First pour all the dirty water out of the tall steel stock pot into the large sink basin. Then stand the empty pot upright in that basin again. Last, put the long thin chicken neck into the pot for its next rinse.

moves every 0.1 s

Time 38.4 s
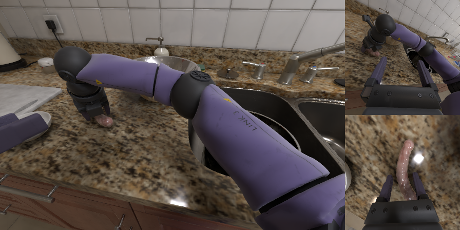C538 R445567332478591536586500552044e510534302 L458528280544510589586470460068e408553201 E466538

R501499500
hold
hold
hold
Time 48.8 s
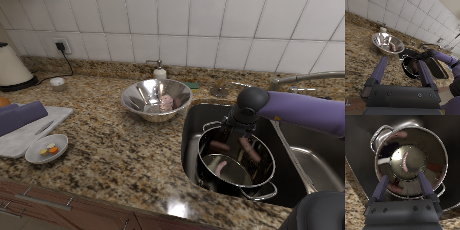C538 R551588334516591538592500461066e585539278 L455527285545510589587470460068e405550203 E466538

hold
hold
hold
hold
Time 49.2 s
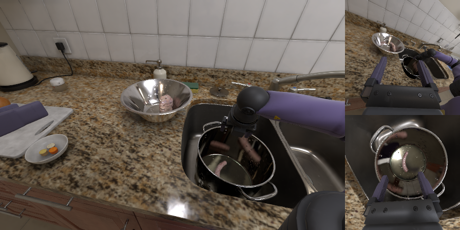C538 R551588334516591538592500461066e585539278 L455527285544510589587470460068e405550203 E466538

hold
hold
hold
hold
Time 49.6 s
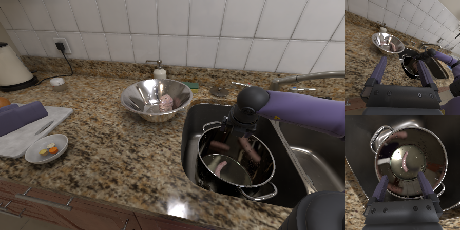C538 R551588334516591538592500461066e585539278 L455527285544510589587470460068e405550203 E466538

hold
hold
hold
hold
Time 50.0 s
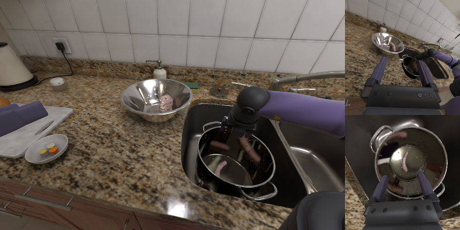C538 R551588334516591538592500461066e585539278 L455527285544510589587470460068e405550203 E466538

hold
hold
hold
hold
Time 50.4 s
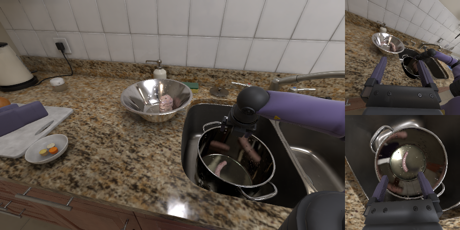C538 R551588334516591538592500461066e585539278 L455527285544510589587470460068e405550203 E466538

done
